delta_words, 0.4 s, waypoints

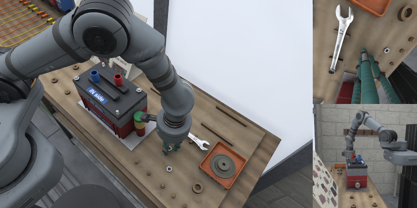R 63 684 303, 1 100 0, 41 0 -91, 29. Base. Camera 1560, 2 81 59, 100 -2 0

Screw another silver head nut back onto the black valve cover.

R right 0 close 29 B500500500
